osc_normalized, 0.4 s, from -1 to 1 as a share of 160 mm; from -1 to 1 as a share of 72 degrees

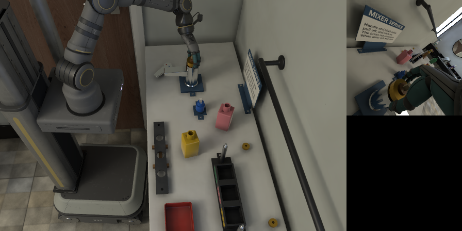R 470 189 142, 0 0 -100, 38 -93 0, 57, tips 12 4 105, 18 74 106, 3 74 106. Base. Camera 428 -743 1007, -2 60 -80, 100 4 0

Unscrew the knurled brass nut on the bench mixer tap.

[0.002, 0.001, -0.004, 0.000, 0.002, -0.574, -0.44, 0.000, 0.000, 0.000, 0.000, 0.000, 0.000, 0.000, 0.000, 0.000, 0.000, 0.000, 0.000]
